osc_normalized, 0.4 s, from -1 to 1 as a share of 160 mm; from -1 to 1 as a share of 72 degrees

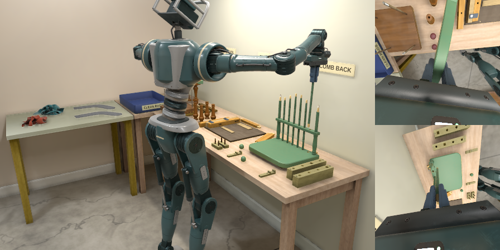R 465 -496 436, -1 2 -100, -96 27 1, 8. L 453 485 344, 1 -1 -100, -56 -83 0, 19. Base. Camera -1093 -1320 765, 63 71 -31, 74 -67 -3

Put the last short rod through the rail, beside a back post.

[0.175, 0.049, -0.073, 0.001, 0.002, 0.000, 1.00, 0.000, 0.000, 0.000, 0.000, 0.000, 0.000, 1.00, 0.000, 0.000, 0.000]
